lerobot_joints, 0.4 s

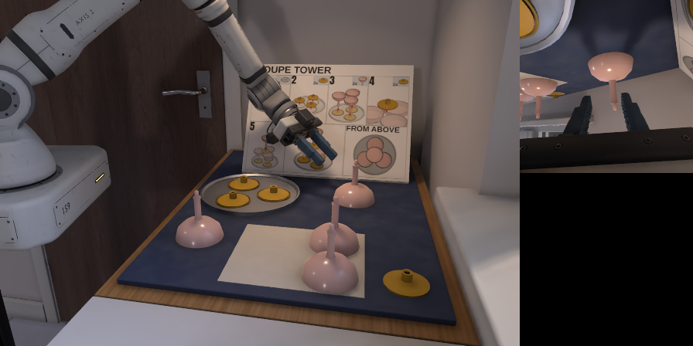R joints -33 49 99 -83 52 140, 668 191 101, 64 -52 -57, 64 77 1, 40. Torso joints 553. Camera 582 -761 422, -6 93 -35, 100 6 -2
{"j1.pos": -33.3, "j2.pos": 48.6, "j3.pos": 98.6, "j4.pos": -82.7, "j5.pos": 52.1, "j6.pos": 139.9, "grip.pos": 36, "t1.pos": 553.3}

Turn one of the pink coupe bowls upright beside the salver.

{"j1.pos": -31.3, "j2.pos": 51.9, "j3.pos": 95.9, "j4.pos": -90.2, "j5.pos": 53.6, "j6.pos": 142.7, "grip.pos": 36, "t1.pos": 553.3}
